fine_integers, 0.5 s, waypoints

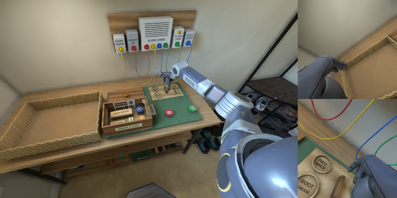R 694 -334 74, 0 0 -100, 100 -7 0, 48, tips 15 4 124, 14 89 125, 6 44 74, -10 40 66, -21 39 59. L 470 388 375, 0 0 -100, -100 0 0, 96, tips 15 12 123, 21 -106 124, 4 -106 125, -13 -107 122, -28 -104 102. Base. Head -17 46. Camera 111 -23 607, 66 -20 -72, -29 -96 0
69360,-33379,7444,-22944,-21449,-83,4752,1492,375,12398,1447,8903,12526,611,4350,7396,-990,3986,6613,-2130,3886,5944,46957,38754,37460,22195,-22208,-11,9600,1507,1203,12307,2107,-10567,12423,400,-10620,12530,-1251,-10690,12154,-2811,-10437,10222,0,0,0,-2953,8035

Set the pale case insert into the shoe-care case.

69380,-33298,4476,-22923,-21479,-66,3648,1499,1010,12401,1549,8260,12527,613,4331,7356,-994,3990,6591,-2083,3889,5889,46970,38751,37455,22200,-22213,-6,9600,1507,1203,12307,2107,-10567,12423,400,-10620,12530,-1251,-10690,12154,-2811,-10437,10222,-18,-42,-3,-2946,8035
